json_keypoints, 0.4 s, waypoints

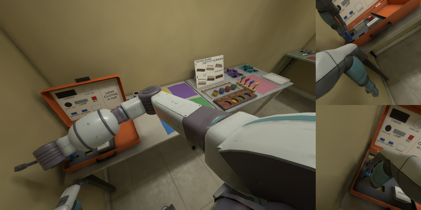R 594 271 901, 4 24 -97, 99 -14 0, 17, tips 21 38 153, 29 75 154, 5 76 154. L 368 258 803, 0 1 -100, -99 12 0, 119, tips 21 14 152, 30 -130 154, 6 -130 154. Base. Head -32 45. Camera 132 -43 1523, 60 -38 -71, -53 -85 0
{"right": {"points": [589.5, 242.2, 1017.2, 575.4, 273.5, 900.8, 612.3, 268.4, 900.9], "thumb": [21.1, 38.0, 153.1], "index": [29.4, 75.2, 154.3], "middle": [5.5, 75.9, 154.1]}, "left": {"points": [368.2, 257.3, 923.4, 299.3, 266.2, 803.4, 437.3, 249.8, 803.5], "thumb": [21.4, 13.5, 151.9], "index": [30.0, -129.6, 153.6], "middle": [5.8, -130.1, 154.5]}, "base": [0.0, 0.0, 0.000], "head": [-0.560, 0.786]}

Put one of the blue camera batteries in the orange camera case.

{"right": {"points": [588.7, 242.7, 1005.8, 581.9, 273.1, 889.3, 604.3, 269.9, 889.4], "thumb": [21.6, 50.9, 149.8], "index": [29.9, 66.8, 151.7], "middle": [5.7, 71.3, 152.3]}, "left": {"points": [367.9, 257.3, 923.5, 299.0, 266.1, 803.5, 437.0, 249.7, 803.5]}}
